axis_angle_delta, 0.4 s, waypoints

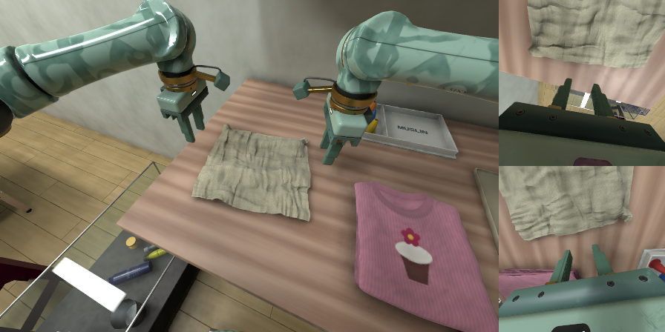R 538 -121 79, 1 0 -100, 100 1 1, 38. L 566 193 80, 1 0 -100, -98 21 -2, 38. Base. Head 8 50. Camera 212 10 396, 63 9 -77, 13 -99 0

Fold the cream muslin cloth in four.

right position: -2.1 -0.2 0.3; rotation: -0.01 0.09 -1.00 6.6
left position: -2.0 0.6 0.4; rotation: -0.01 0.10 1.00 6.6; gripper: 4.1
base: 0.0 0.0 0.0
head: -0.1 0.0
